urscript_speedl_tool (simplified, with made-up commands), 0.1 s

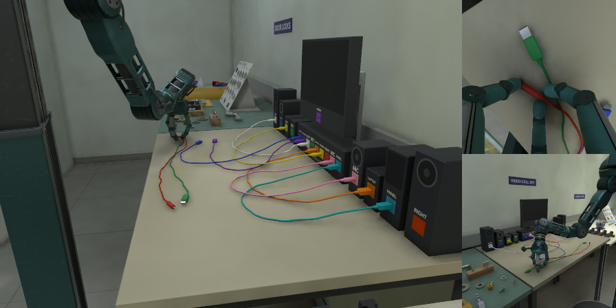R -227 342 1340, -1 100 1, 69 1 -72, 32, tips 0 -38 152, 15 9 153, -15 9 152. Base. Camera 1210, -1 30 95, 100 3 0

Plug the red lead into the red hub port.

speedl(in_tool([0.000, 0.000, 0.000, 0.00, 0.00, 0.00]), a=5)
rq_move(201)
set_thumb([0.000, 0.012, 0.000])
set_index([0.000, 0.000, 0.000])
set_middle([0.000, 0.000, 0.000])
set_base([0.000, 0.000, 0.00])
